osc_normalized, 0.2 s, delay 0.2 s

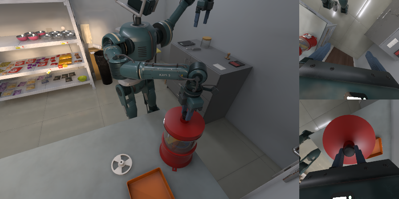R 596 -241 327, 0 0 -100, 85 -53 0, 32. L 317 270 567, 0 0 -100, 0 100 0, 110. Base. Camera 763 -653 775, -52 54 -66, 72 70 1

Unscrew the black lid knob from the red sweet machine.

[0.000, 0.000, 0.000, 0.000, 0.000, 0.473, 1.00, 0.000, 0.000, 0.000, 0.000, 0.000, 0.000, -1.00, 0.000, 0.000, 0.000]
